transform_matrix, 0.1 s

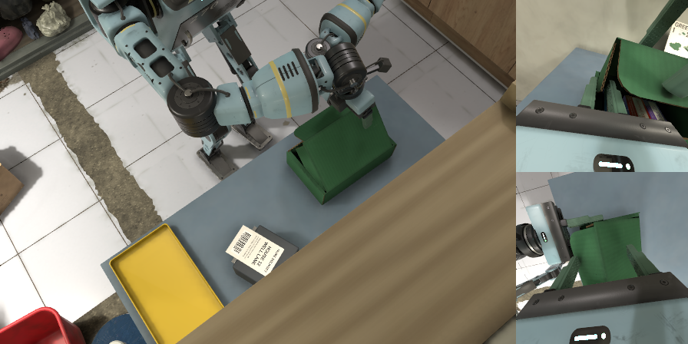R 564 38 943, 7 23 -97, 99 -9 5, 85. L 573 92 878, 99 -10 -12, -10 -100 2, 20. Base. Camera 891 -486 1914, -34 23 -91, 66 75 -6
right matrix: 0.073 0.995 0.070 0.564 0.969 -0.087 0.231 0.038 0.236 0.051 -0.970 0.943; gripper: 0.085
left matrix: 0.124 -0.096 0.988 0.573 0.010 -0.995 -0.097 0.092 0.992 0.022 -0.123 0.878; gripper: 0.020
base: 0.000 0.000 0.000

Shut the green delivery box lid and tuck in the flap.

right matrix: 0.073 0.995 0.072 0.564 0.969 -0.088 0.231 0.038 0.236 0.053 -0.970 0.943
left matrix: 0.131 -0.095 0.987 0.555 0.005 -0.995 -0.097 0.096 0.991 0.017 -0.130 0.880
